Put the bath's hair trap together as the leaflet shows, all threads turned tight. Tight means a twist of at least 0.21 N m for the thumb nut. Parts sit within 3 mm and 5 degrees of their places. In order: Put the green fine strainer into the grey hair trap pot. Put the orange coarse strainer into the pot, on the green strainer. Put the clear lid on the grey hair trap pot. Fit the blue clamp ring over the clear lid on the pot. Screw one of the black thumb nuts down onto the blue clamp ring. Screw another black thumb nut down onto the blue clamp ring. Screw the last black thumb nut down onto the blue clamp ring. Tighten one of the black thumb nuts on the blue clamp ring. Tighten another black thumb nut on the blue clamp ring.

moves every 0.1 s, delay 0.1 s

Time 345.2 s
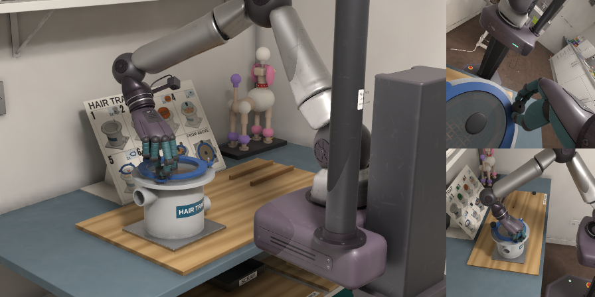C517 R465620609500600500539500408022t516529624i524565625m507566625r490543556l478542551e527528613

R502499500500574501500t501514496
R502499500500575501500
R502499500500575501500e537467461
R502499500500575501500t502512497i499495499m499494498
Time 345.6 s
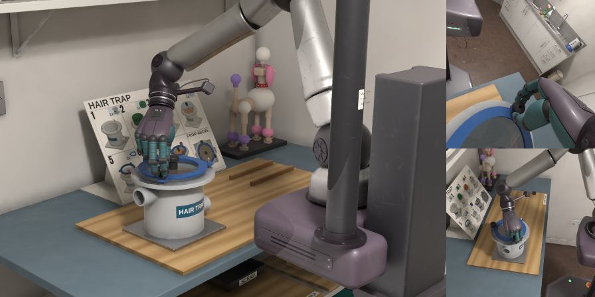C517 R466620609500600501460501408022t515529624i524565625m507566625r489543556l478542551e540519606

R502499500500574501500t502513497i499494499m499493498
R502499500500574501500t502514497
R502499499500574501500t502514496
R502499500500566501500
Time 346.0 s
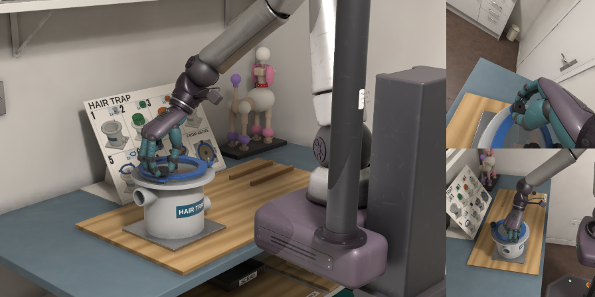C517 R466620608500600500406500466022t515529624i524565625m506566625r489543556l478542551e548510588

R502500500500551501500
R502500500501537500500
R501500500501528500500
R501500500501524500500t502512497
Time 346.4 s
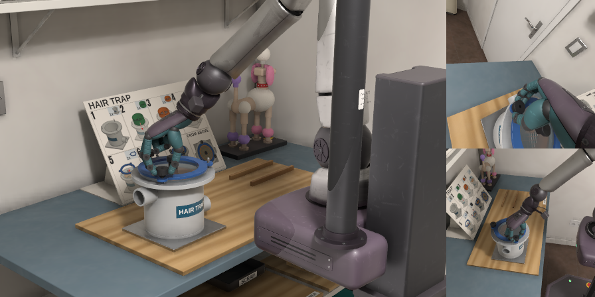C517 R466620608500600500401500516022t515529624i524565625m506566625r489543556l478542551e550507577

R501500500500523500500t502513497i498493498m500492497
R501500500500522500500t502511497i499494498m500493497
R501500500500521500500t502513497i499493498
R502500500500520500500t502514496
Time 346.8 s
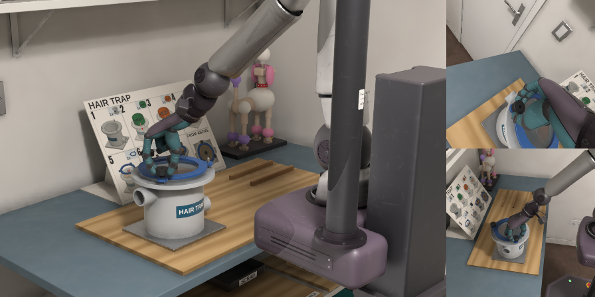C517 R466620608500600500408500539022t516529624i524565625m507566625r489543556l478542551e548507571

R501499500500520500500t501512497i499494498e493500481
R501499500500519500500t502514496i498493498
R501499500500519500500
R501499500500519501500
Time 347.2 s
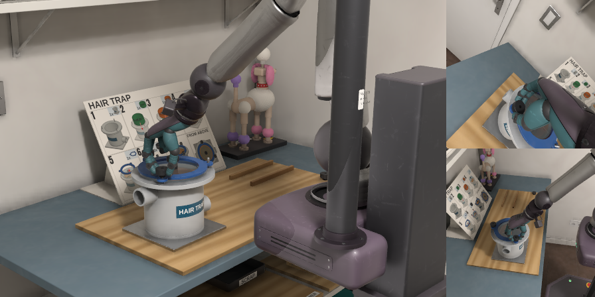C517 R466620608501600500418501557022t515529624i523565625m507566625r489543556l478542551e546507565

R501499500500519501500i499493498
R501499500500521500500
R501499500500530500500
R501499500501542500500
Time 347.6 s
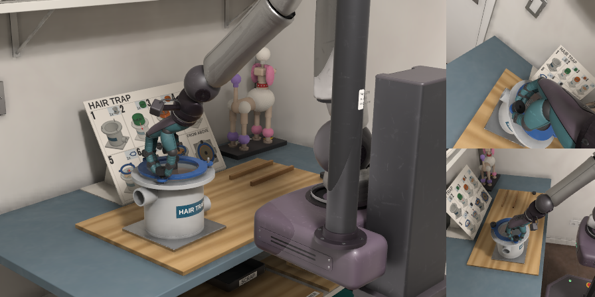C517 R466620608500600499433501575022t515529624i523565625m507566625r489543556l478542551e543507560

R500499500501553500500t502509498i499495499m500494498
R500499501501563500500t501511497i499494498e458515470
R500499501501569501500t501510498i499495499
R500499501501573501500
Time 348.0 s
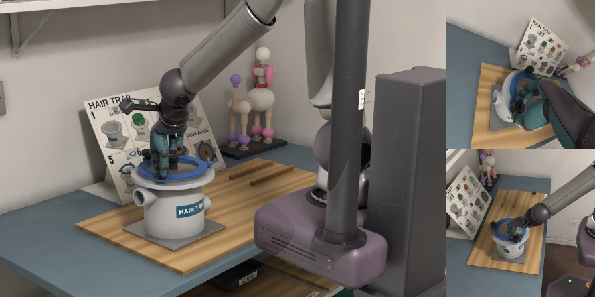C517 R465620608500600500490500600022t515528625i523565625m507566625r489543556l478542551e531511550

R500499500500574500500t502513497i499495499
R500500500499575500500t502515496m499494498
R500500500499574500500
R500500501499574500500t502516496i499494498m499493498
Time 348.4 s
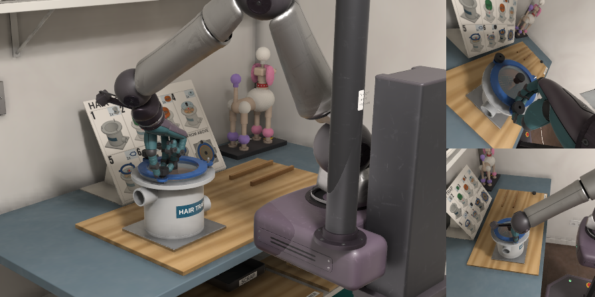C517 R465620608500600501566500575022t515528625i523565625m506566625r489543556l478542551e513521545

R501500501499574500500
R501500501499575500500
R501500501499575501500
R501500501499574501500
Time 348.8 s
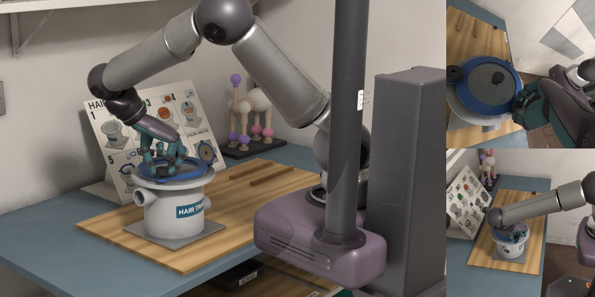C517 R465620609500600501600500504022t515529625i523565625m506566625r489543556l478542551e497532551

R501500501499564501500
R501500501498542501500
R501499501499522501500
Rt502513496
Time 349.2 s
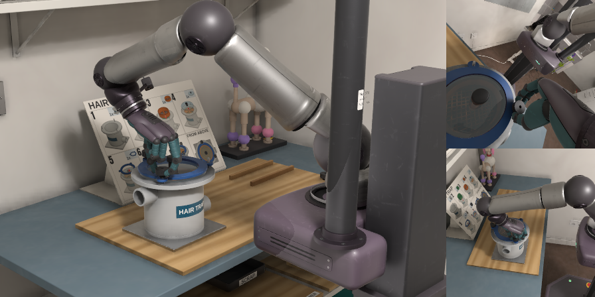C517 R465620609500600500587500450022t515529625i523565625m506566625r489543556l478542551e492536558

Rt502510498i499495499m500494498
Ri499494499
R501500500499499500500t501509498i499495499
R502499499500495500500t500503499i500498499m500498499
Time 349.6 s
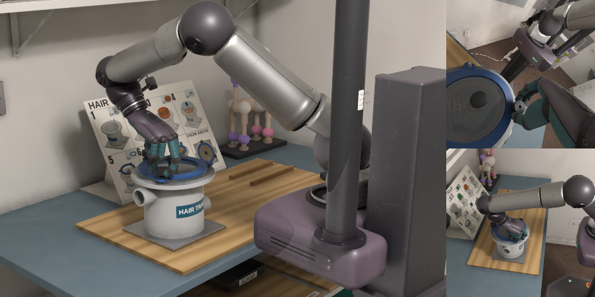C517 R465620609500600500586500448022t515529625i523566625m506566625r489543556l478542551e492536558

R503499498500489500500t500499500i500501500m500501500
R503499498500471500500t500497500i500503500m500503500
R503499499500451500500t500496500i500505500m500505500
R503499499500436500500t499494499i500505500m500505500r500500503l500499501
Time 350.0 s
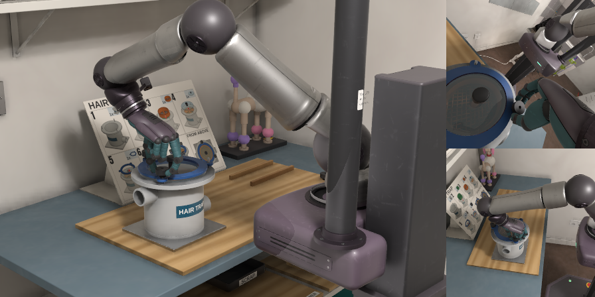C517 R465620609500600500596500471029t516525625i523569625m506569625r489543556l478542551e494534555

R503498500500428500500i500503500m500503500r500498506l501497503
R502498500500426500500t500498500r500499504l501498506
R501498501501425499500r500498505l501499504
R501499501501425499500r500499504
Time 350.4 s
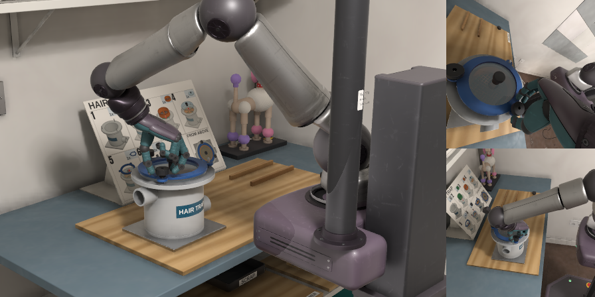C517 R466620609499600500588501547036t515521625i523572625m506572625r490542561l478540556e505526547

R500499500501425500500r500498503l500500502
R501500500500424500500r500500502
R500500499500424500500r500500502
R501500499501424500500l501500502
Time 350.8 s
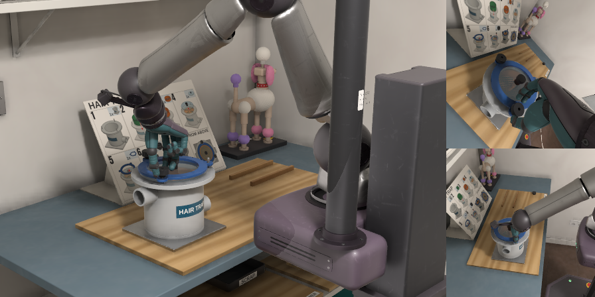C517 R466620609500600499525501597036t515521625i523572625m506572625r490540565l478540558e523515547

R501500498501426500500
R501500497501435501500
R501500498500446501500
R501500498500455501500
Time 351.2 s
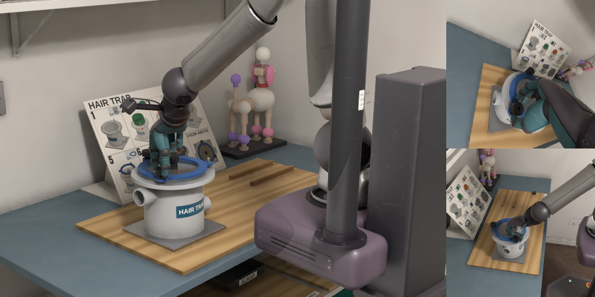C517 R465620609500600500454500589036t515522625i523572625m506572625r490540566l479539559e539509556

R501499499500460500500
R502499500500467501500
R501498501500473501500
R502499501500478501500
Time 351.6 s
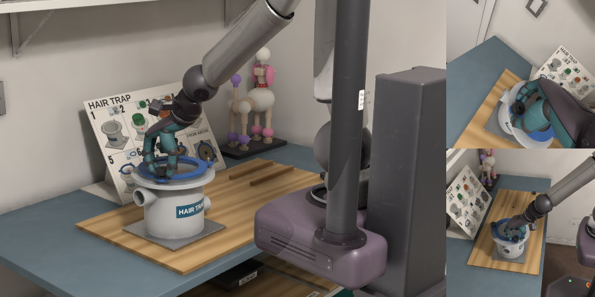C517 R465620608500600499423501564036t515522625i523572625m506572625r490540566l479539559e545507563

R501499501501480500500
R502499501501481500500
R501499501501481500500e507500517
R501499500500481500500
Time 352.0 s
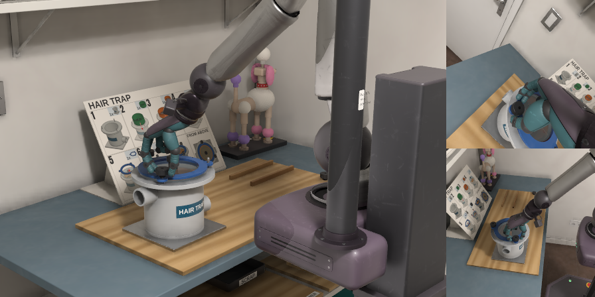C517 R465620609501600500411500546036t515522625i523572625m506572625r490540566l479539559e548507569

R501499500500480500500
R501499500500476500500
R501499500500472501500e504502524
R500498500500468501500
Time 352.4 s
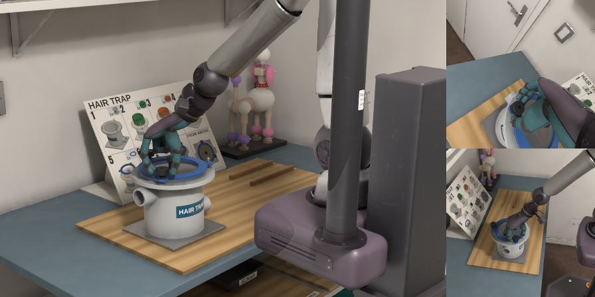C517 R466620609501600500403501523036t515522625i523572625m506572625r490540566l479539559e549507576

R500498500499466502500
R500498500499457501500
R500499500500445501500
R501499500500434501500
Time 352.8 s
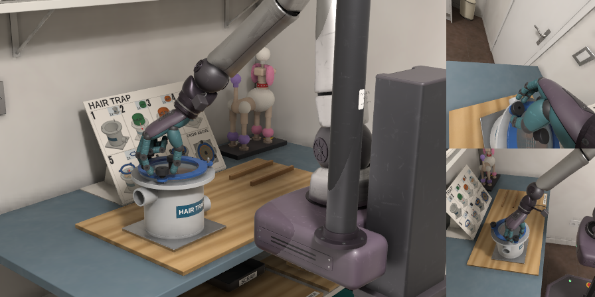C517 R465620608500600500402500479036t515522625i523572625m506572625r490540566l479539559e548509585

R502500500500428501500
R503500500500426500500
R503500500500426500500
R503500500500425499500
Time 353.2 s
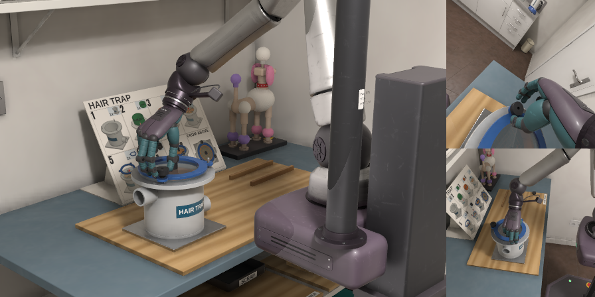C517 R465620608499600500446500416036t515522625i523572625m506572625r490540566l479539559e542517603

R503500500500425499500
R503500500500425499500
R502500501501426499500
R502500500501426499500
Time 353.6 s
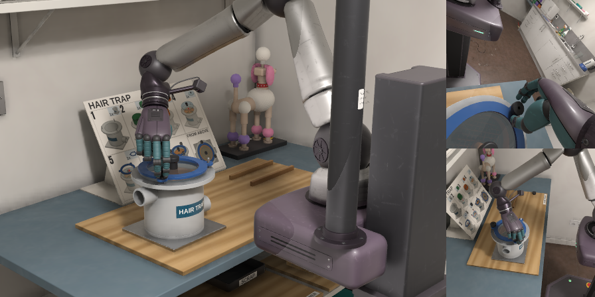C517 R466620608499600500525500403036t515522625i523572625m506572625r490540566l479539559e530527613

R501500500501427499500
R501500500501442499500
R500499500501464499500
hold
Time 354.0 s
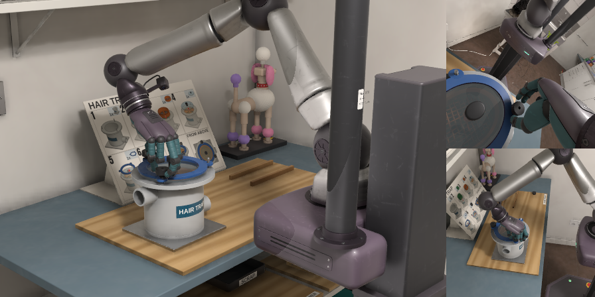C517 R466620608500600500580500440036t515522625i523572625m506572625r490540566l479539559e521532614

hold
hold
hold
R502500500500500500500t500506500i500495500m500495500
hold
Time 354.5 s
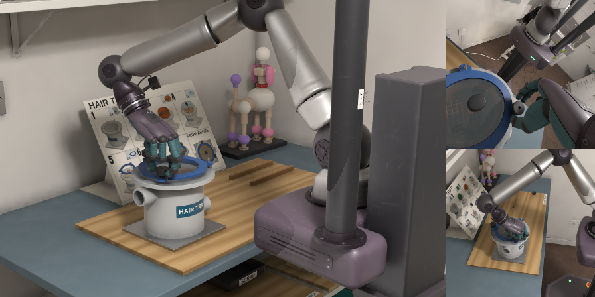C517 R466620608500600500583500444035t516522625i523572625m506572625r490540566l479539559e520532613

Rt499506500i500495500m500495500
Rt499501500i500498500
Rt500505498m500499499r500500499
Rt501510497i500497499m500497499r500500497l500500498
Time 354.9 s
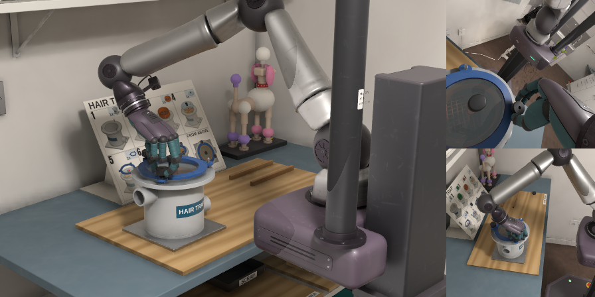C517 R466620609500600500583500444025t515527624i523566625m506566625r490540566l479539559e520532613

R502499499500502500500
R502499498500509500500i500498499m500498499r500500497l501500497
R502499498500521500500t500510498i500498499m500497499r500500497
R502500498499540501500t501511497i499497499l501501498
R502500498499556501500t501513497m500496499r500500497l500500498
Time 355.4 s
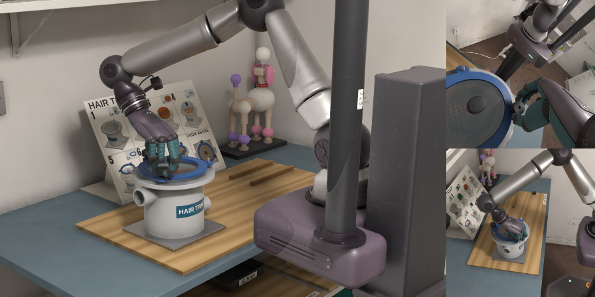C517 R466620609500600501575500434023t515528624i524565624m506566625r490540562l479540556e522531614

R502499498499568501500t502514496i499497499l500500498
R501499498499573500500r500501497l500500498
R500499498499574500500r500501497l500501498
R500499499499575500500l500501498
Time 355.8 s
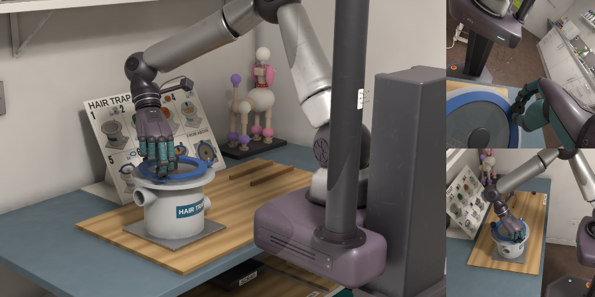C517 R466620608500600500514500401022t515528624i523565624m506565625r490541559l479540553e534525612

R500499499499575500500r500501498
R500499499499575500500l500501499
R500499499500575500500
R500499499500575500500m500496498r500501499
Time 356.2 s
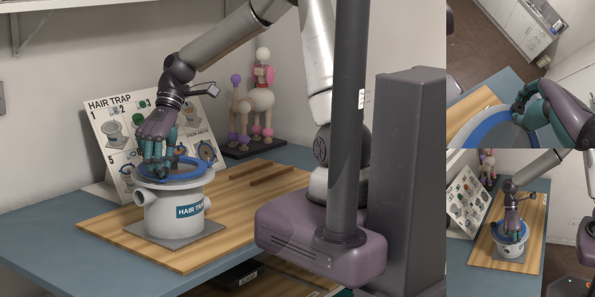C517 R466620608500600500438500421022t515528624i523565624m506565625r490542557l478541551e545515601

R500499500500575500500
R500499500500571501500r500501499
R501499500501557501500i500497500
R501499500501542501500
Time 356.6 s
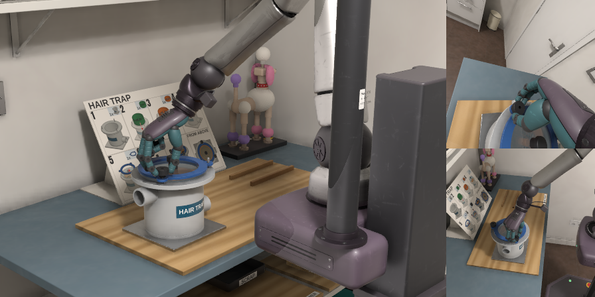C517 R466620608501600499401501488022t515528624i523565624m506565624r490543556l478542551e550509583

R500499500501531501500
R500499500500526501500
R500499500500524500500
R500499501500523500500
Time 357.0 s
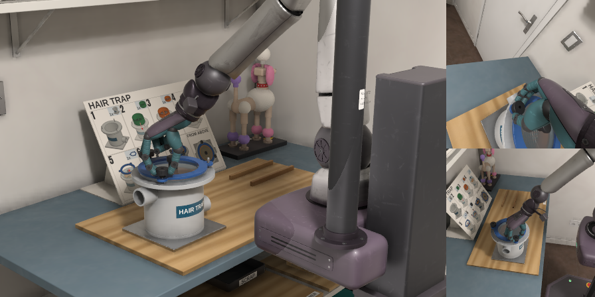C517 R466620608500600499403501524022t515528624i524565625m506566624r490543556l478542551e549507575

R500499501501522500500
R500499500501521501500
R500499500501520501500e493500480
R501499501500519501500
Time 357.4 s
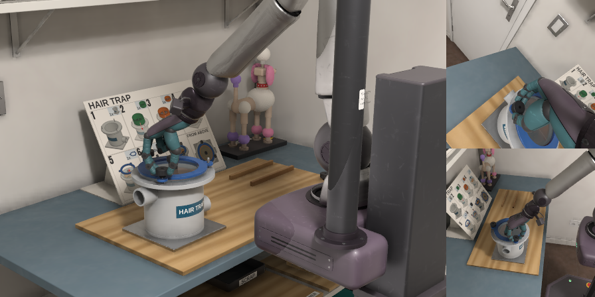C517 R466620608500600500411501547022t515528624i524565625m506566624r490543556l478542551e547507568

R501499501500519500500
R501499501500519500500
R500499501501519500500
R500499501501520500500
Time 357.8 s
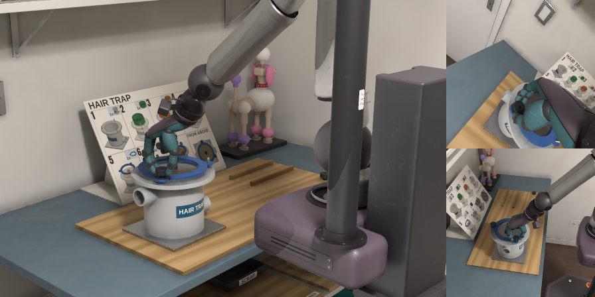C517 R466620608500600499423501564022t515529624i524565625m506566624r490543556l478542551e545507563

R501499501500530500500t503512497i499496499
R501499501500541500500
R501499502500553500500
R501499502501562500500t502514497i499495499m499494499
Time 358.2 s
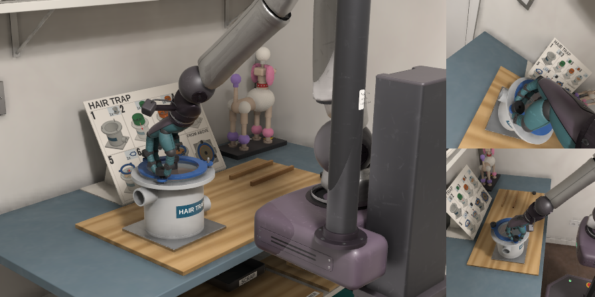C517 R466620608500600499448501585022t516528624i524565625m506566624r490543556l478542551e539508556

R501499501501568500500
R502499501501572500500
R502500500500574500500
R502500500500575500500m500496498
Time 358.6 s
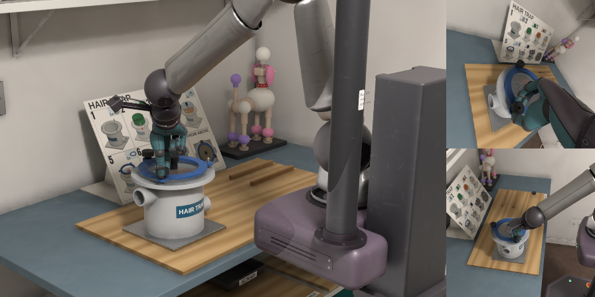C517 R466620609500600500518500598022t516527625i523564625m506564625r490543556l478542551e523515547

R502500500499575500500t502516495
R503500499499574500500
R503500499498574500500
R503500499498574500500
